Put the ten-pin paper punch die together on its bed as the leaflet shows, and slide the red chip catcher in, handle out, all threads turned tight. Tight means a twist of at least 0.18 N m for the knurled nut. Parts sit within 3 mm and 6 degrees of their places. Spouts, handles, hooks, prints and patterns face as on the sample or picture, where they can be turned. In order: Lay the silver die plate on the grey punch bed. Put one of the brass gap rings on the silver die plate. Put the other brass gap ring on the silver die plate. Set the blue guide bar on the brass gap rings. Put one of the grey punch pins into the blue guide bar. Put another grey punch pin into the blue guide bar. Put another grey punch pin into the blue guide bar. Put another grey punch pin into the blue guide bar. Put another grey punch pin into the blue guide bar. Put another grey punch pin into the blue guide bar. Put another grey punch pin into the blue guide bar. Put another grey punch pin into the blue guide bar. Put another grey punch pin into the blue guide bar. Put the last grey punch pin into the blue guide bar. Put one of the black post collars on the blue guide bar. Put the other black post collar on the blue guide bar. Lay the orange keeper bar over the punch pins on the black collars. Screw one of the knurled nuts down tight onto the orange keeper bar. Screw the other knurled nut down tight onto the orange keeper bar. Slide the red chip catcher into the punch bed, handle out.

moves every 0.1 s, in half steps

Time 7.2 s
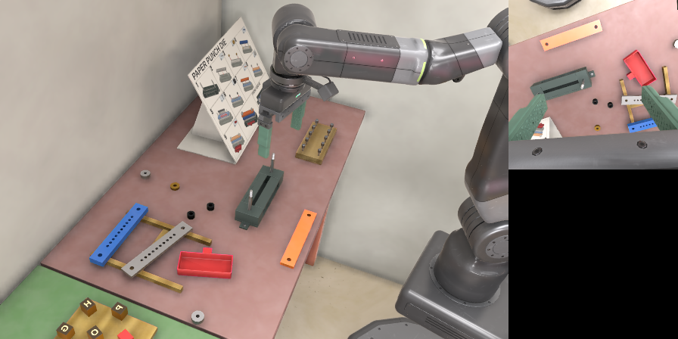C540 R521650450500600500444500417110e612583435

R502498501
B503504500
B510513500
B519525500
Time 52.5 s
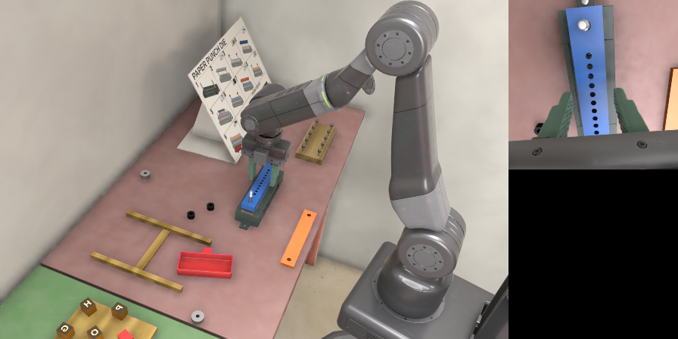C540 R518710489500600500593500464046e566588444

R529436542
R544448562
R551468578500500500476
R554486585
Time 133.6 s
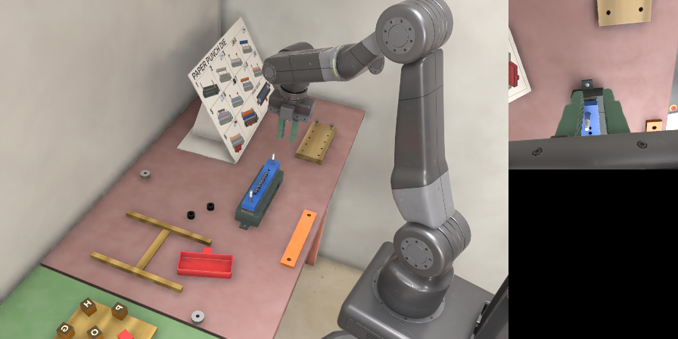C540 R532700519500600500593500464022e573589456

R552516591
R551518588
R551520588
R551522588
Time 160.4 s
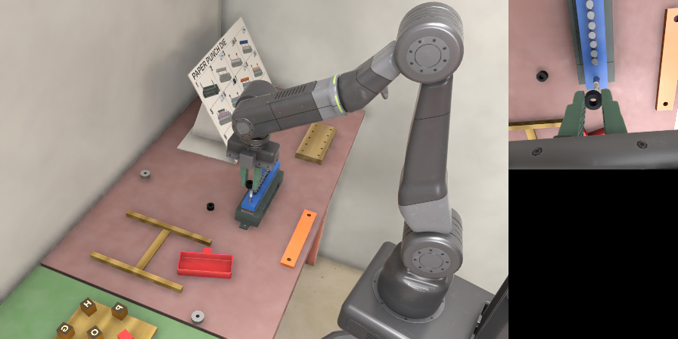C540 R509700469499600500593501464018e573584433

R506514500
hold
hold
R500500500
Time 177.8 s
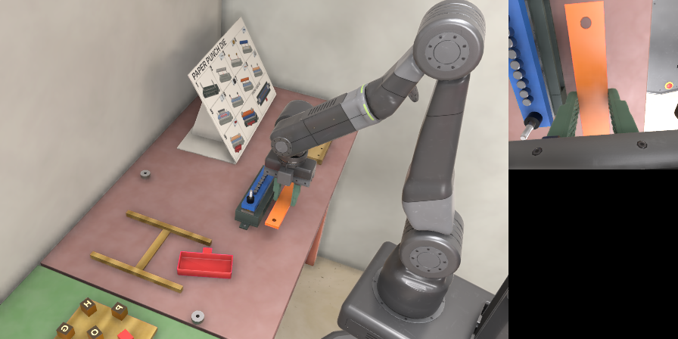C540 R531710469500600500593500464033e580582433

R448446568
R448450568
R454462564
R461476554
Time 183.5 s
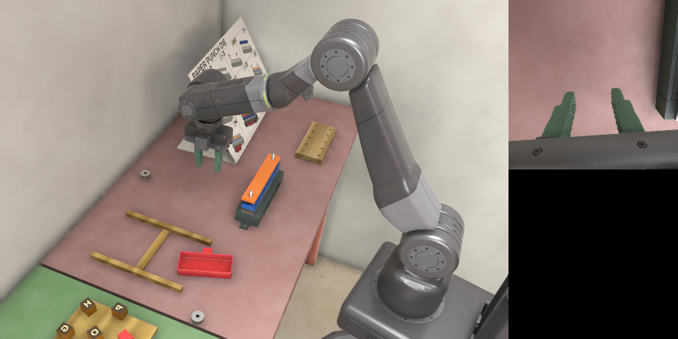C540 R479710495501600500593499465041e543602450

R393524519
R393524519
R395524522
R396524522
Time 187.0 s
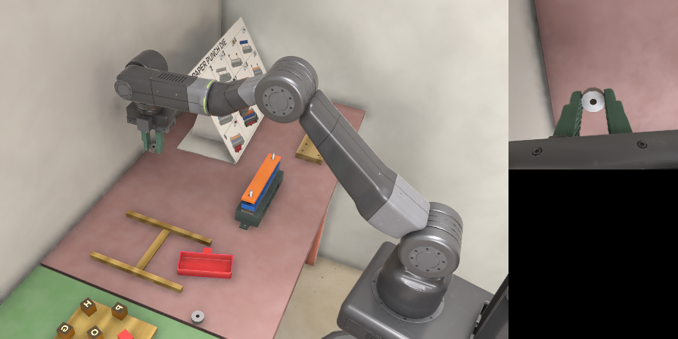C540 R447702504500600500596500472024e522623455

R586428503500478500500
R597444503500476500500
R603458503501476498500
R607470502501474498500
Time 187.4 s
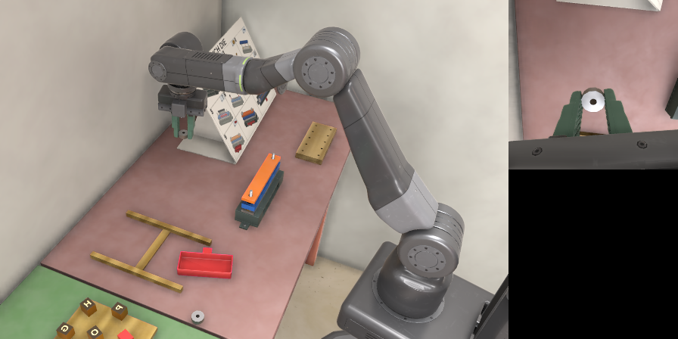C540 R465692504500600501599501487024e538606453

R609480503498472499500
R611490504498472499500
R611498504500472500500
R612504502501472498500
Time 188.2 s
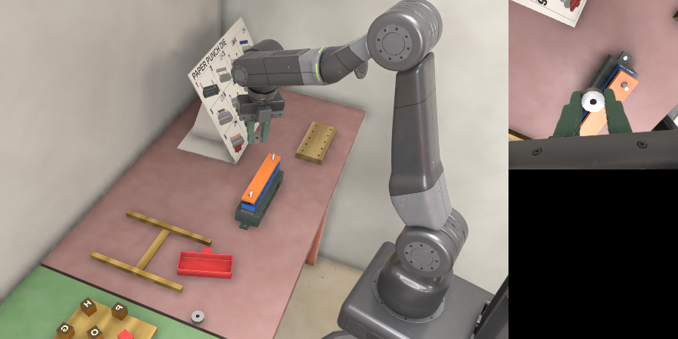C540 R514695506499600500596501529024e568588448

R582532502501480498500
R553532500500486500500
R523526500
R506516500
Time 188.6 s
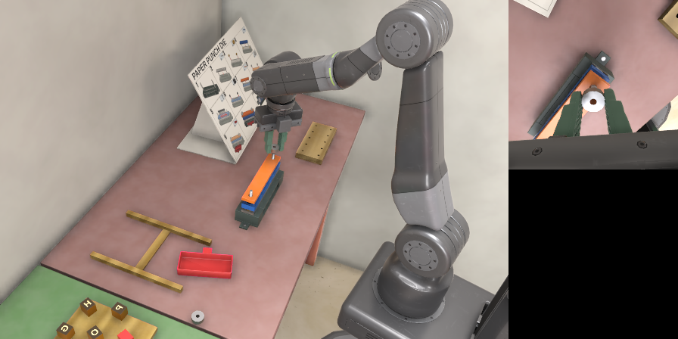C540 R524701507500600500593500537024e571587449

hold
R501498498
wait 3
R501500498
R501502498
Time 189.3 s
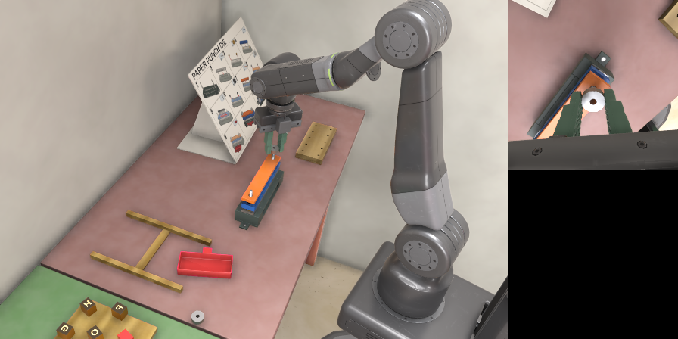C540 R524701506500600500593500537024e571587449

R501506498
R501508498
R503510499
R503512499
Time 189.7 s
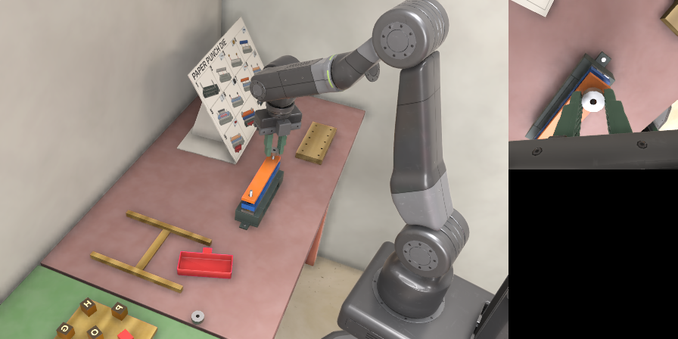C540 R524704506500600500593500537024e570588449

R501512498
R501510498
R501508498
R501504498
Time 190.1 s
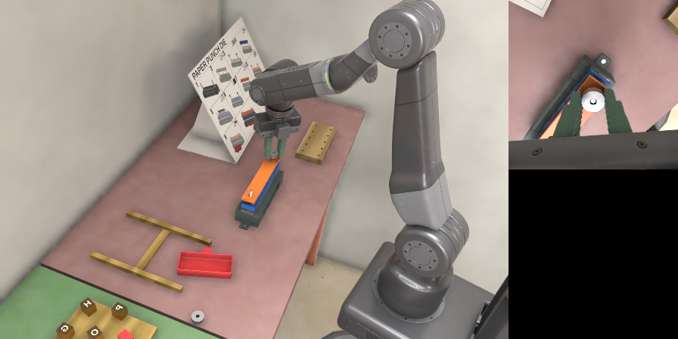C540 R524706506500600500593500537024e569588450

R501502498
hold
hold
R501502498500542500500
R501502498500586500500
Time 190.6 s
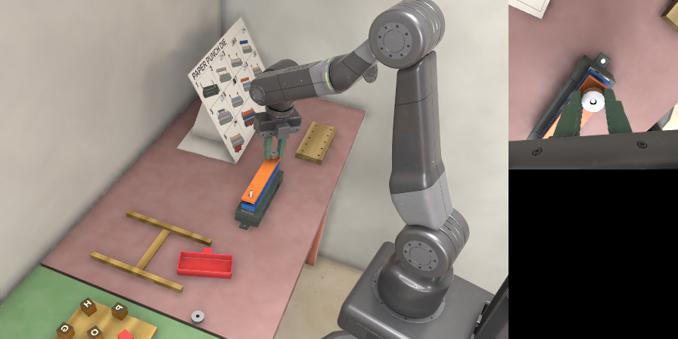C540 R524706506500600500596500526024e569589450

R501502498499604502500
R501502498500606500500
R501502498500608500500
R501502498499602502500
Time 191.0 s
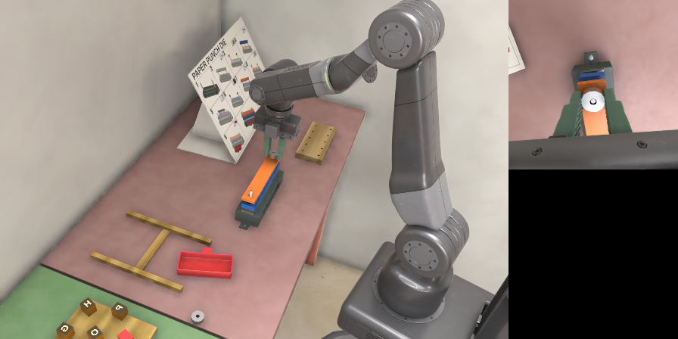C540 R524706506500600500588500452024e569589450

R501502498500578500500
R501502498500552500500
R501502498502540501500
R501502498502536501500
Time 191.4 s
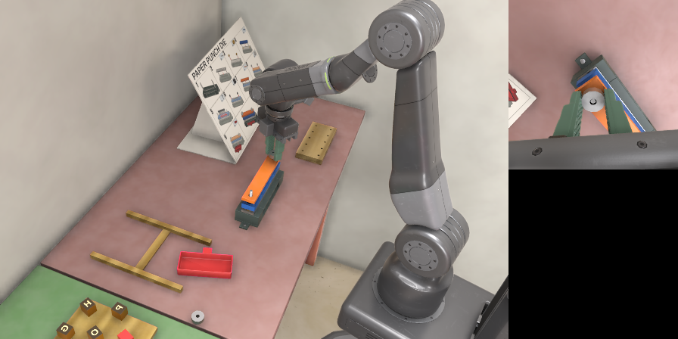C540 R524706506500600500558500419024e569589450

R501502498502536501500
R501502498502540501500
R501504498500564500500
R501504498500590500500
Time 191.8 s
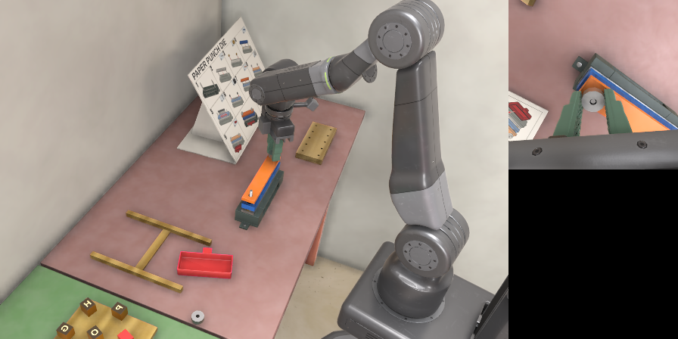C540 R524706507500600500527500404024e569589451

R501504498502604501500
R501504498502606501500
R501504498502608501500
R501504498502608501500
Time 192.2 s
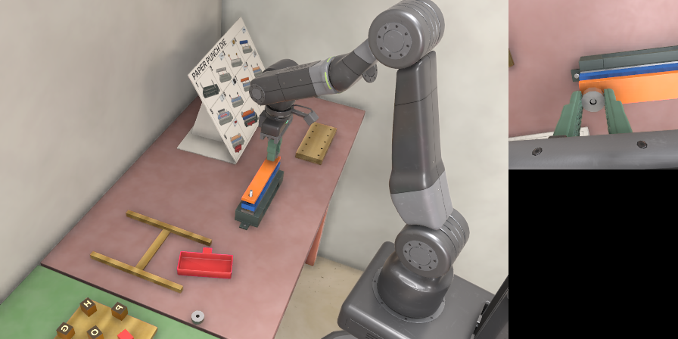C540 R524706507500600500453500412024e569589451

R501504498500606500500
R501504498500606500500
R501504496500608500500
R501504496500608500500
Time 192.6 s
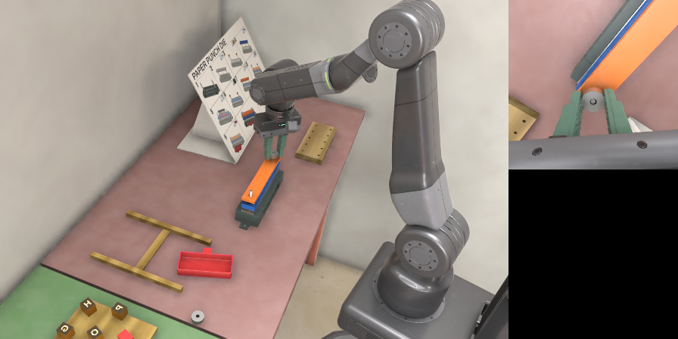C540 R524706507500600500404500471024e569589451

R501504496500606500500
R501504496500602500500
R501504496500578500500
R501504498500552500500
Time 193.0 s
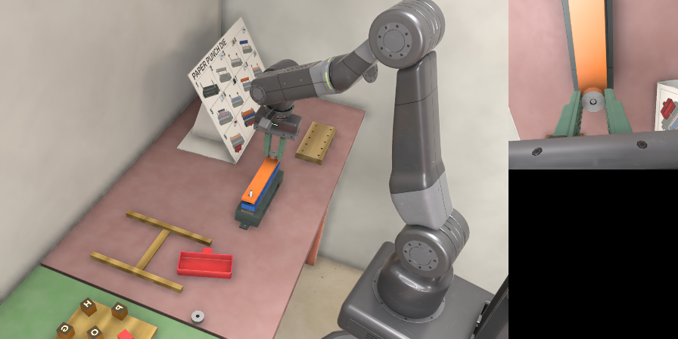C540 R524706507500600500406500534024e569589451

R501504498500538500500
R501504498500536500500
R501504498500536500500
R501504498500542500500
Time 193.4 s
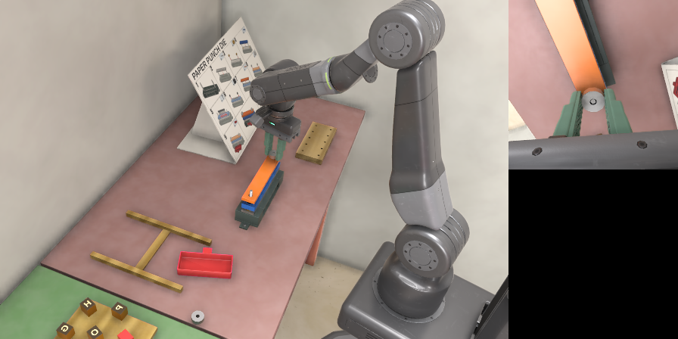C540 R524706507500600500419500559024e569589451

R501504498500564500500
R501504498500586500500
R501504498500576500500
R501504498500552500500
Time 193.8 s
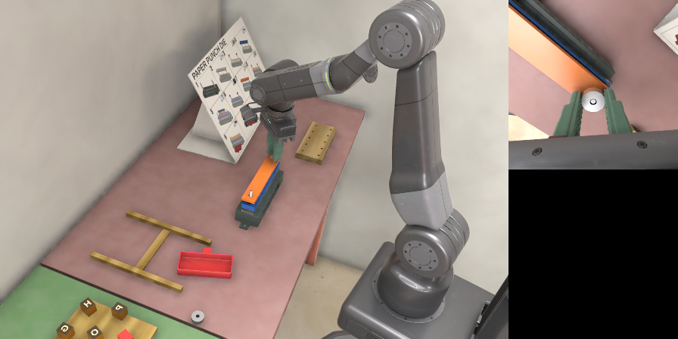C540 R524706507500600500457500590024e569589451

R501504498500538500500
R501504498500536500500
R501504498500536500500
R501504498500540500500
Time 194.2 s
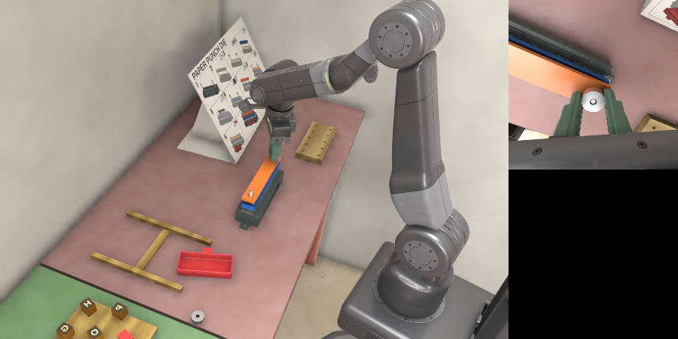C540 R524706507500600500488500599024e569589450

R501504498500564500500
R501504498500584500500
R501504498500560500500
R501504498500524500500
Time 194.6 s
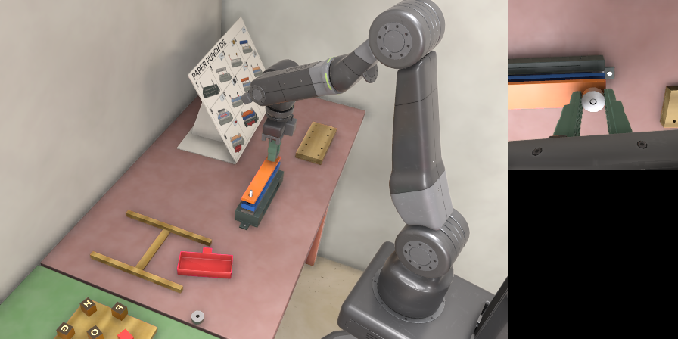C540 R524706507500600500531500595024e569589450

hold
hold
R500500500
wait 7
R501498498500500500512
hold
hold
hold
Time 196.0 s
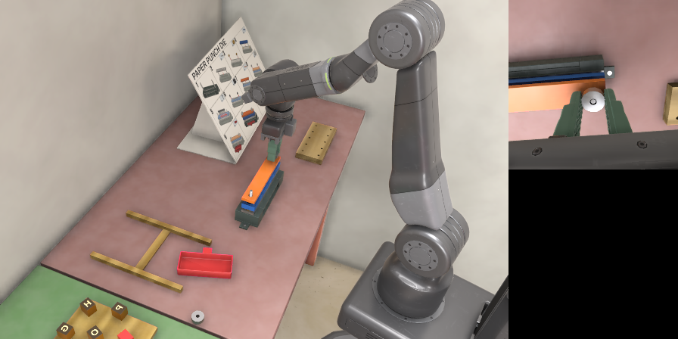C540 R524706507500600500535500594024e569589450

hold
hold
hold
R501502498500472500500
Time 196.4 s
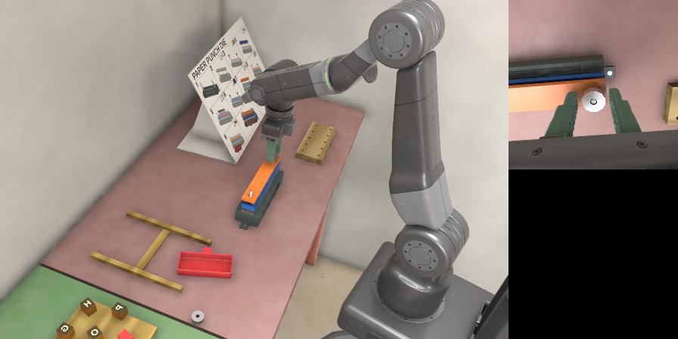C540 R524706506500600500535500594036e569589450

R501504498500428500500
R501504498500398500500
R503500499500390500500
R503498499500388500500
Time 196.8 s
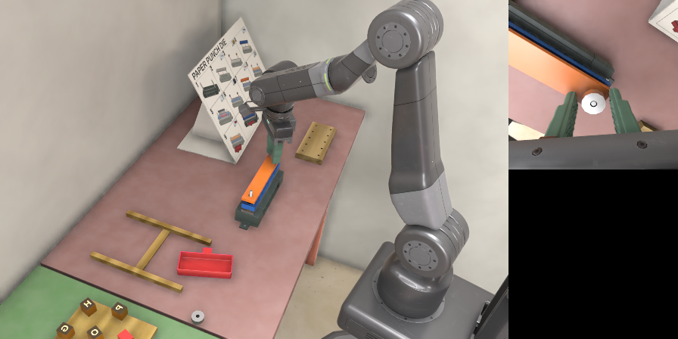C540 R524706506500600500462500592036e569589451

R503498499500388500500
R501500498500388500500
R501500498500390500500
R501498498500390500500
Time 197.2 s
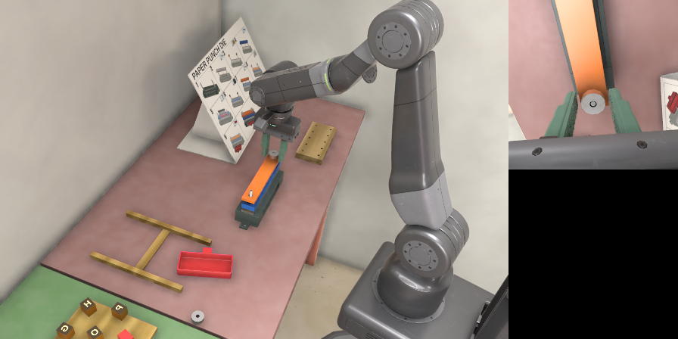C540 R524706506500600500406500535036e569589451

R503498499500388500500
R503498499500388500500
R501500498500388500500
R500500500500388500500
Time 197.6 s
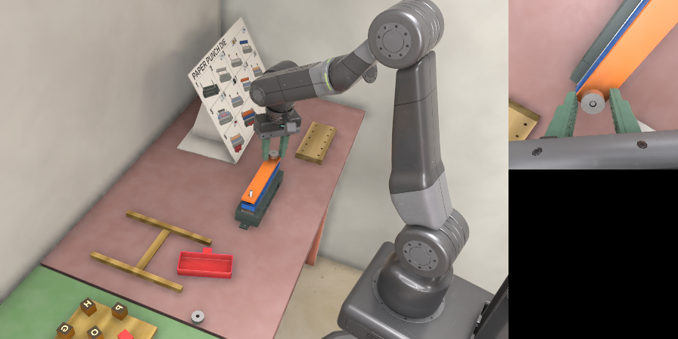C540 R524706506500600500411500455036e569589451

R500498500500388500500
R503498499500390500500
R503498499502390501500
R501498498502388501500
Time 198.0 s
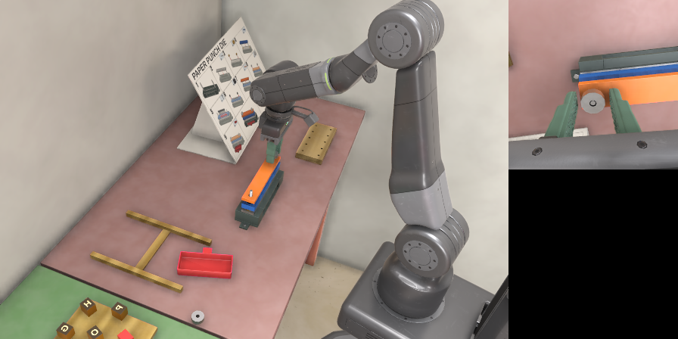C540 R524706506499600500472500404036e569589451

R501498498501388498500
R501500498501388498500
R501500498500388500500
R503498499500390500500
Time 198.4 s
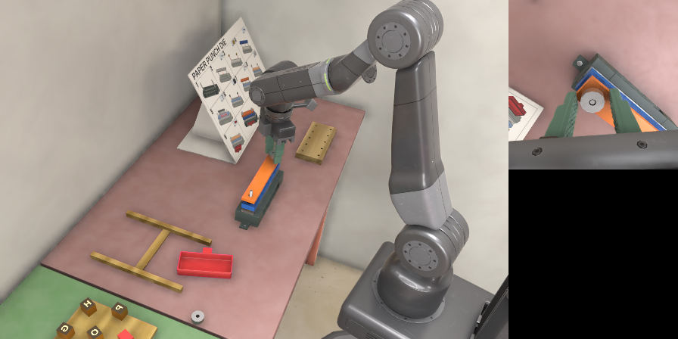C540 R524706506500600500543500410036e568589451

R502498501500390500500
R500500500500388500500
R501500498500388500500
R501498498500388500500
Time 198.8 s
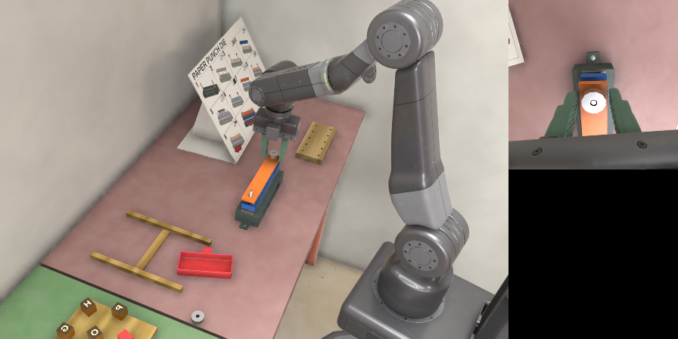C540 R524706506500600500598500480036e568589451

R503498499500388500500
R503498499500390500500
R503498499500390500500
R501498498500416500500
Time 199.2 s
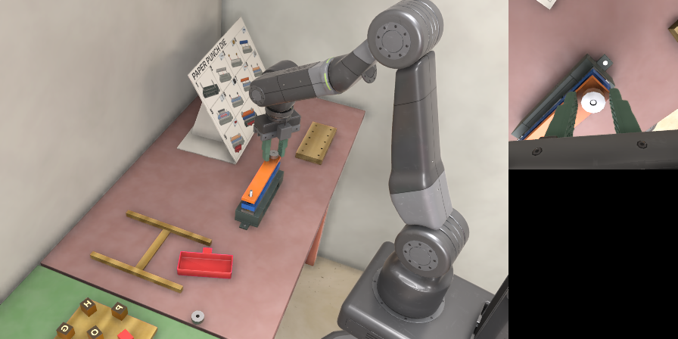C540 R524706506501600500583500556036e568589451

R501500498500460500500
hold
R500498500499500502464
hold
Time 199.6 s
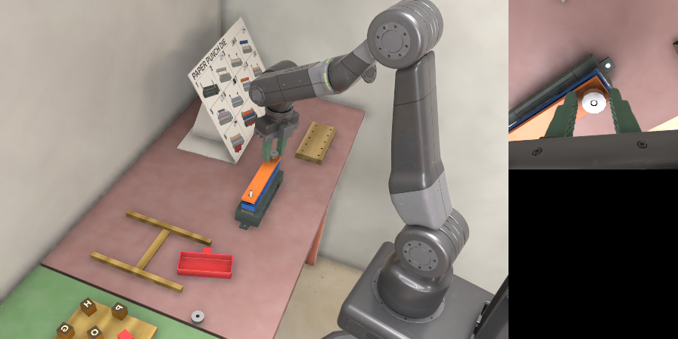C540 R524706506500600500577500564034e568589451

R503498499
hold
hold
R501500496500530500500
R501500496500574500500
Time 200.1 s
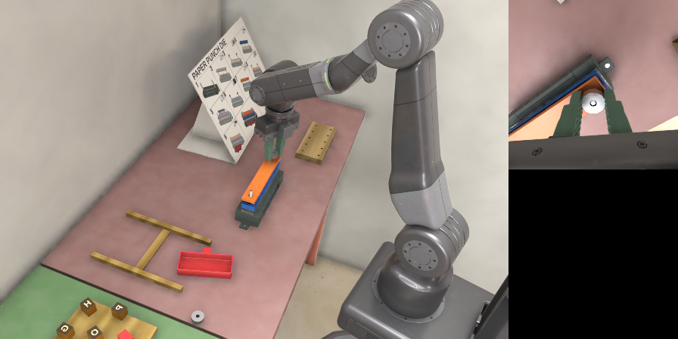C540 R524706507500600500582500557024e569589451

R501500496500602500500
R501500496500612500500
R501500496500612500500
R501500496500612500500
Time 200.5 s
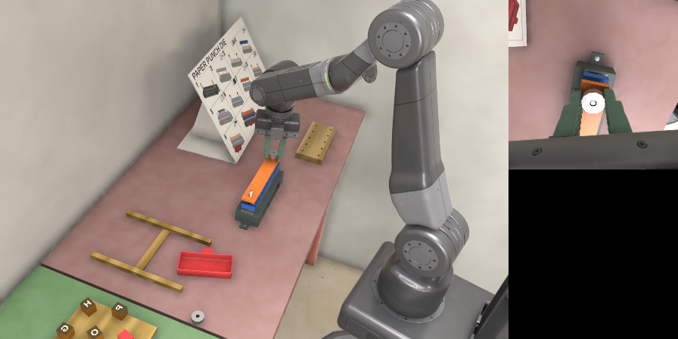C540 R524706507500600500599500483024e569589451

R501500498500614500500
R501500498500614500500
R501500498500612500500
R501500498500612500500
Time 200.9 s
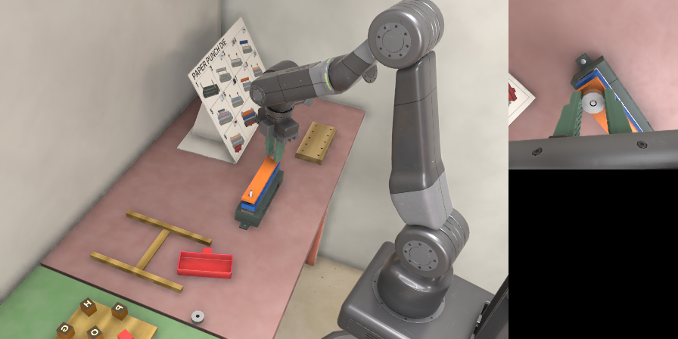C540 R524706507500600500563500422024e569589451

R501500498500612500500
R501500498500612500500
R501500498500610500500
R501500498500610500500
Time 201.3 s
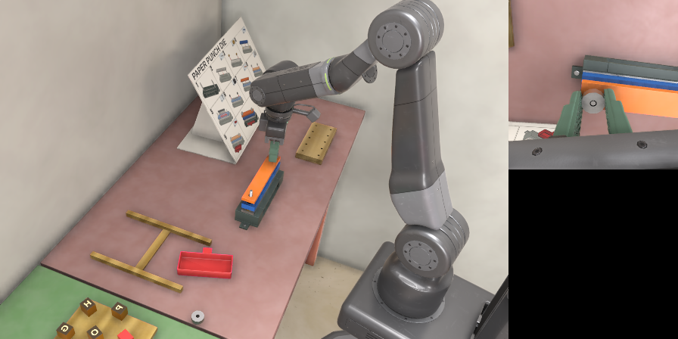C540 R524706507500600500485500401024e569589451

R501500498500612500500
R501500498500612500500
R501500498500612500500
R501500498500612500500
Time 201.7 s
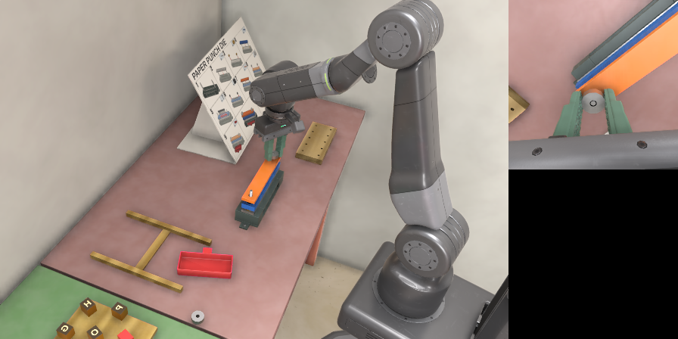C540 R524706506500600500412500452024e568589451

R501500498500612500500
R501500498500612500500
R501500498500612500500
R501500498500612500500
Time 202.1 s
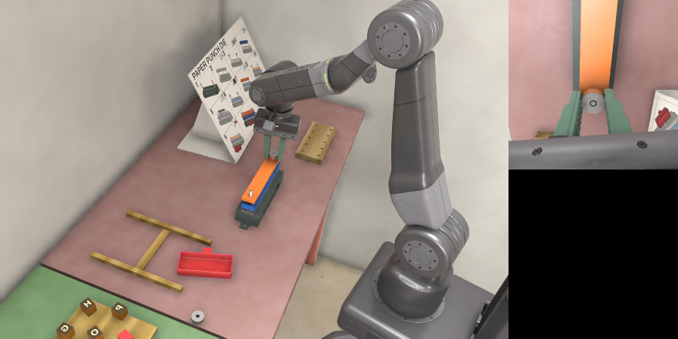C540 R524706506500600500405500532024e568589451

R501500498500612500500
R501500498502612501500
R501500498502612501500
R501500498502610501500
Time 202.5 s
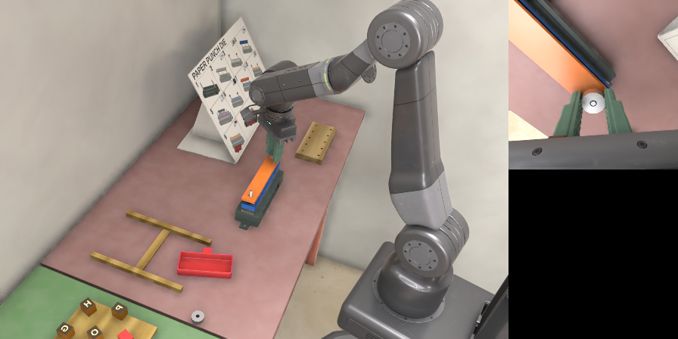C540 R524707506500600500459500591024e568589451

R501500498502610501500
R501500498502612501500
R501500498502584501500
R501500498502540501500
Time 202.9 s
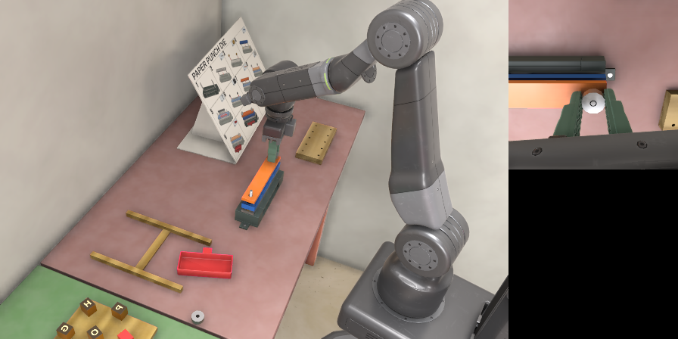C540 R524707507500600500532500595024e568589451

hold
hold
R501500498502498501512
hold
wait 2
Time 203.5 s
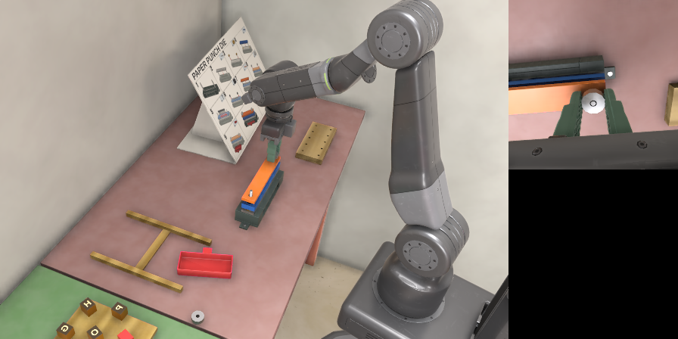C540 R524707507500600500536500593033e568589451

hold
R503498499500472500500
R503498499500428500500
R501500498500398500500
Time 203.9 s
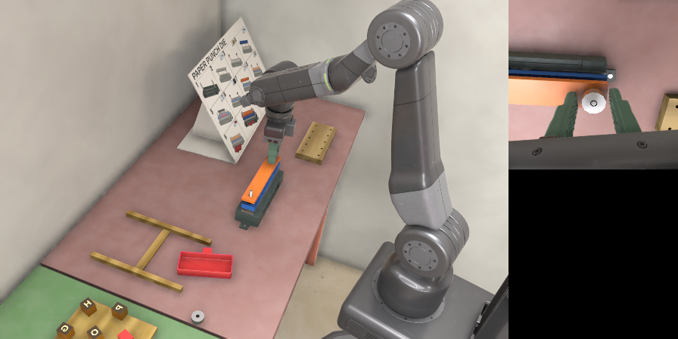C540 R524707506500600500513500599036e568589451

R501500498500388500500
R501498498500388500500
R503498499500388500500
R503498499500388500500
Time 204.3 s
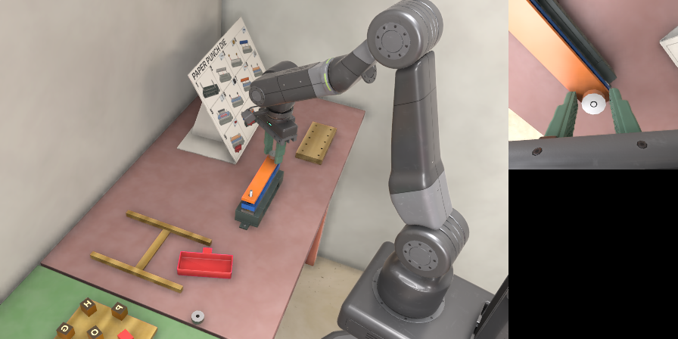C540 R524707506500600500436500577036e568589451

R502498501500390500500
R500498500500390500500
R501500498500388500500
R501500498500388500500
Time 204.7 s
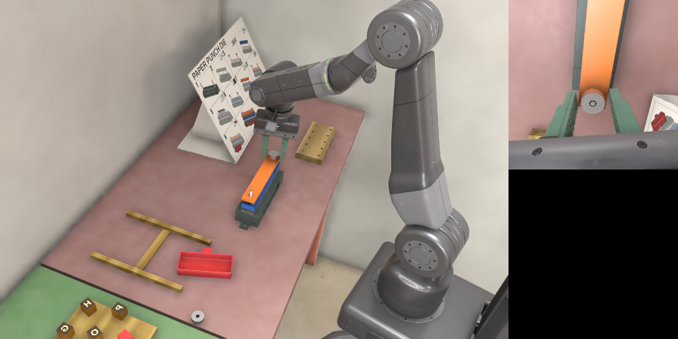C540 R524707506500600500400500505036e568589451

R503498499500388500500
R503498499500388500500
R501498498500390500500
R501500498500390500500
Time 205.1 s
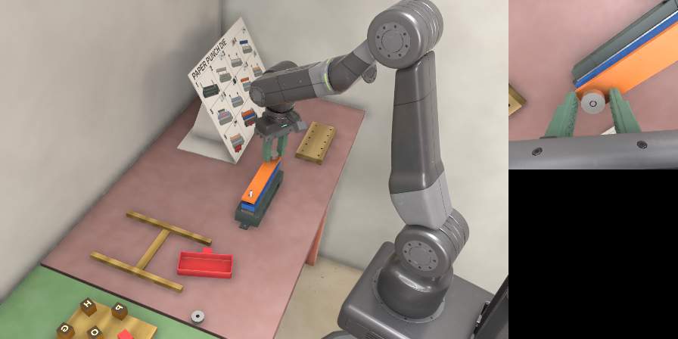C540 R524707506500600500428500430036e568589451

R501500498500388500500
R503498499500388500500
R501498498502388501500
R500498500502388501500
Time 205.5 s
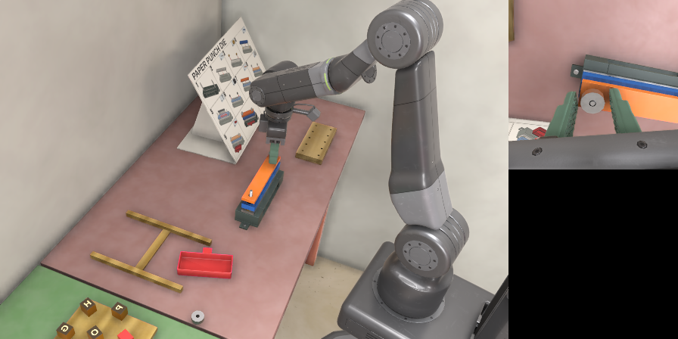C540 R524707506500600500502500400036e568589451

R501500498500388500500
R503500499500390500500
R503498499500390500500
R503498499500388500500
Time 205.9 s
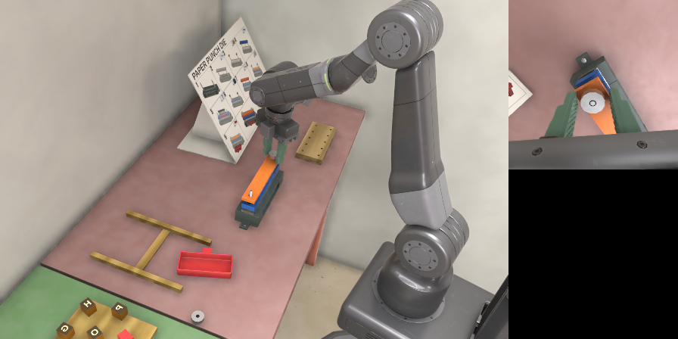C540 R524707506500600500575500434036e568589451

R501498498500388500500
R500498500500388500500
R500498500502388501500
R503500499502390501500
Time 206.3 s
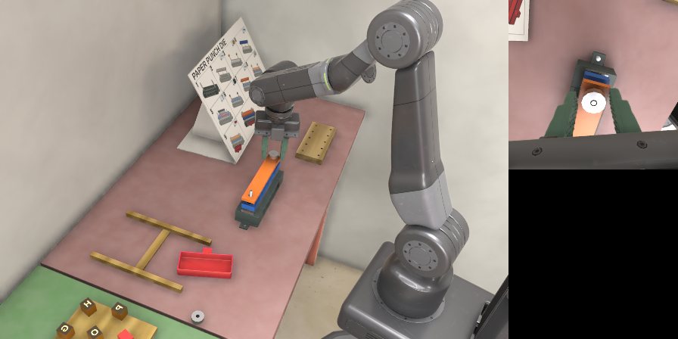C540 R524707507500600500599500510036e568589451

R503500499500390500500
R501498498500418500500
R501498498500460500500
hold
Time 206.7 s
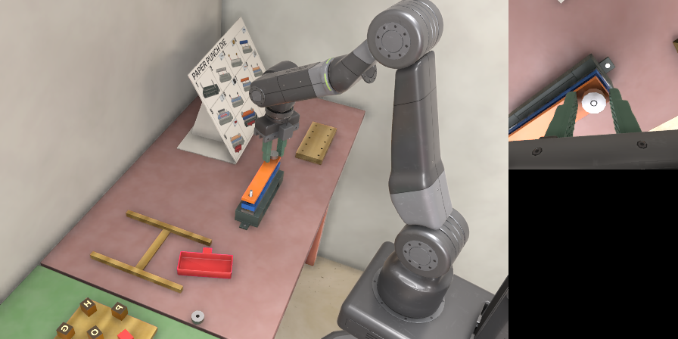C540 R524707506500600500578500563036e568589451

R503500499500500500464
hold
hold
R501498498
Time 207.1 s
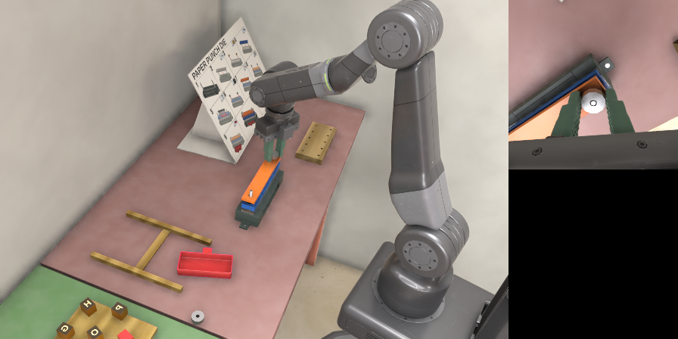C540 R524707506500600500578500563025e568589451

hold
hold
R501498498500542500500
R501498498500586500500
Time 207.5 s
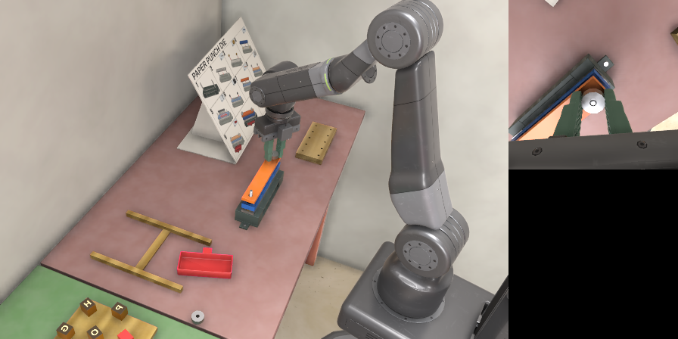C540 R524707506500600500589500546024e568589451

R501498498500604500500
R501498498500604500500
R501498498500604500500
R501498498500604500500
